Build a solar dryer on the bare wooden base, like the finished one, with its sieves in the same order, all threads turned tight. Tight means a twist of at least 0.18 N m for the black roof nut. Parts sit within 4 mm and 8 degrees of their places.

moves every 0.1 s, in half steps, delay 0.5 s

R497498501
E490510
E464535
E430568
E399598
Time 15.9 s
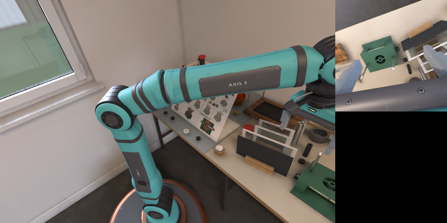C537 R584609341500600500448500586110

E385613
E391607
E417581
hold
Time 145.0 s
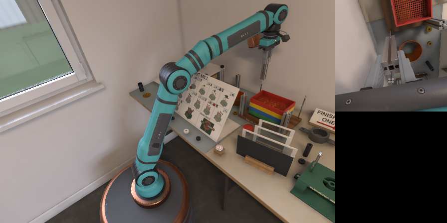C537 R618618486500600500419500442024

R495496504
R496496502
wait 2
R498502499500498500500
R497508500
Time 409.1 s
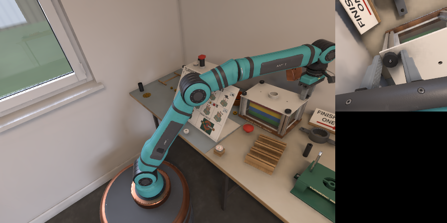C537 R652650440500600502420501441034

hold
R498496500
hold
R498496500500500500480
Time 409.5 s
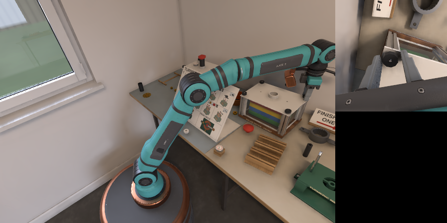C537 R652650440500600502475502403034

hold
hold
hold
hold
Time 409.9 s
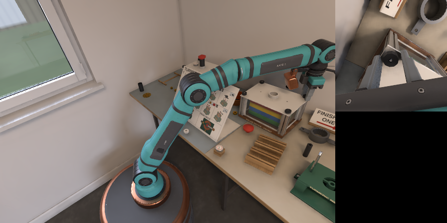C537 R652650440500600502485502401034

hold
R498496500500524500500
R498496500500546500500
R498496500500566500500
R498496501500566500500
R496496501500548500500
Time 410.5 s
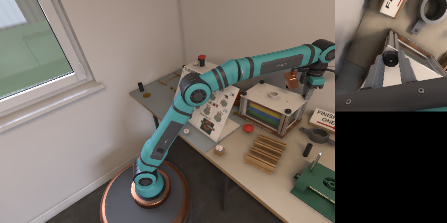C537 R652650440500600502485502401025

hold
hold
hold
R497496499500524500500
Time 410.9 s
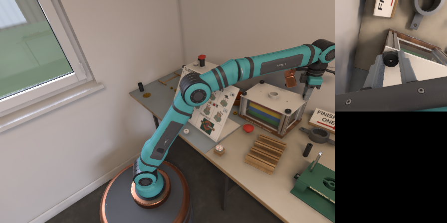C537 R652650440500600501455501411025

R497496499500546500500
R497496499501566502500
R497496500501564502500
R497496500500546500500
